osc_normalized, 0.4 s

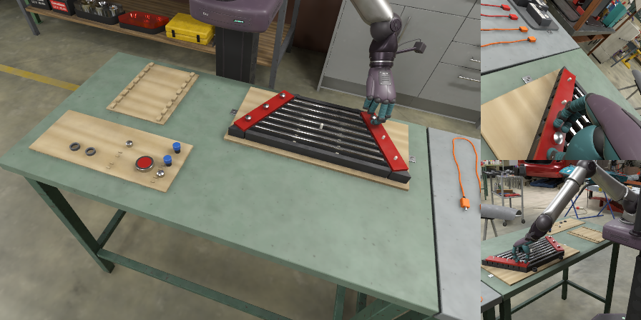R 329 577 927, 0 0 -100, 94 35 0, 30, tips 15 24 124, 24 69 125, 6 69 125, -10 41 63, -21 39 57. Base. Camera 1105 404 1525, -61 -18 -77, -33 94 4

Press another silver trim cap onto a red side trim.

[-0.015, -0.011, 0.082, 0.000, 0.000, 0.000, 0.37, 0.000, 0.000, 0.000, 0.000, 0.000, 0.000, 0.000, 0.000, 0.000, 0.001, 0.001, 0.006, -0.004, 0.001, 0.007, 0.000, 0.000, 0.000]
